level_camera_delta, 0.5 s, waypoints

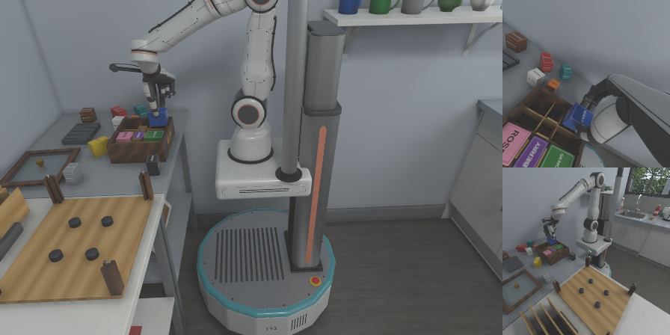R -378 533 1225, -2 100 2, -4 -2 100, 43, tips 21 34 176, 34 98 178, 9 98 177, -14 60 80, -31 60 73. Base. Camera 1441, -1 55 83, 100 1 0

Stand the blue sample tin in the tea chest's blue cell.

R500527499500500500487t500499500i500501500m500501500r500500500l501499500 B500500500
